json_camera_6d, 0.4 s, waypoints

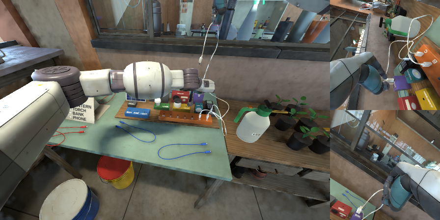R 216 -378 518, 5 52 85, 13 -85 51, 0, tips 24 46 133, 29 63 135, 9 56 79. L 212 -114 724, -2 2 100, -99 13 -2, 1, tips 21 -43 153, 24 -74 155, 9 -54 92. Base. Camera 576, 0 -75 -66
{"right": {"position": [0.216, -0.378, 0.518], "rotation": [-0.990, -0.087, 0.107, 0.130, -0.848, 0.513], "gripper": 0.000, "thumb": [0.024, 0.046, 0.133], "index": [0.029, 0.063, 0.135], "middle": [0.009, 0.056, 0.079]}, "left": {"position": [0.212, -0.114, 0.724], "rotation": [0.134, 0.991, -0.015, -0.991, 0.134, -0.019], "gripper": 0.001, "thumb": [0.021, -0.043, 0.153], "index": [0.024, -0.074, 0.155], "middle": [0.009, -0.054, 0.092]}, "base": [0.000, 0.000, 0.000]}

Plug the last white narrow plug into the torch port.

{"right": {"position": [0.216, -0.378, 0.518], "rotation": [-0.990, -0.087, 0.107, 0.130, -0.848, 0.513], "gripper": 0.000, "thumb": [0.025, 0.050, 0.131], "index": [0.029, 0.061, 0.133], "middle": [0.009, 0.056, 0.079]}, "left": {"position": [0.212, -0.114, 0.724], "rotation": [0.134, 0.991, -0.015, -0.991, 0.134, -0.019], "gripper": 0.001, "thumb": [0.021, -0.049, 0.153], "index": [0.024, -0.067, 0.155], "middle": [0.009, -0.054, 0.093]}, "base": [0.000, 0.000, 0.000]}
